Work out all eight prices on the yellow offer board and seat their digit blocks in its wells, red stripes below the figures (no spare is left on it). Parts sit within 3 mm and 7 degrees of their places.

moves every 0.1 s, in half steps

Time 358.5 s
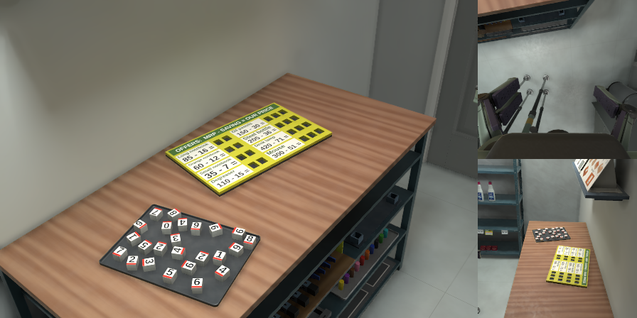C534 R683691601500600500575500566120e740659538

hold
Re501514509
Re503530518
Re503542525
Re501534522
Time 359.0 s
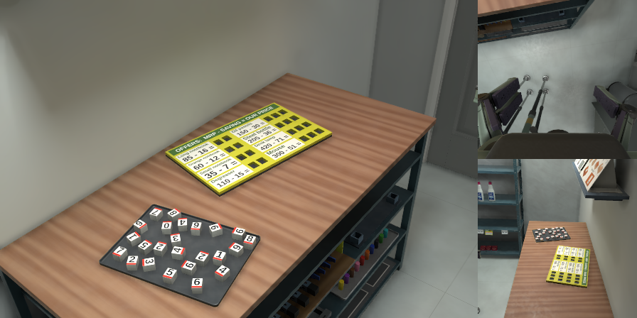C534 R683691601500600500575500566120e740665541

hold
hold
B501500500
B506502502
B516506504
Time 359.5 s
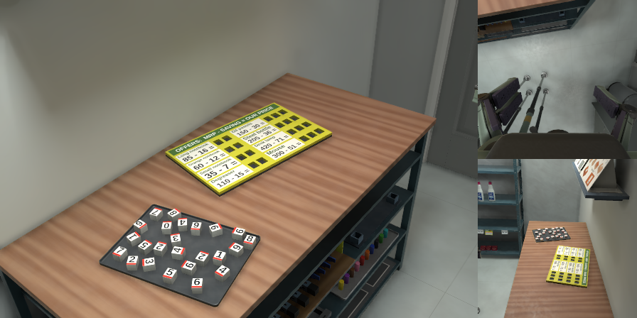C534 R681691602500600500575500566120e739667542

B528510507
B539514509
B548518511
B554520513
B559522514
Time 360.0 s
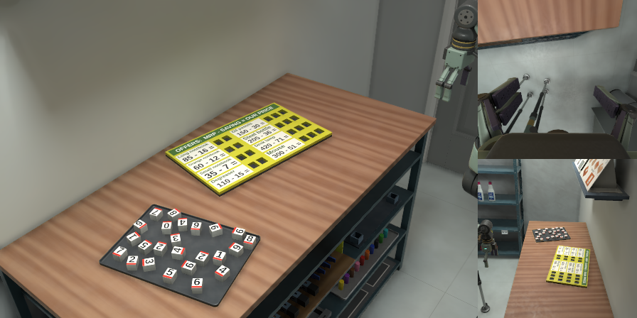C534 R653691613500600500572500569120e716667554

B562523515
B563524515
B562523515
B560522515
B554520513
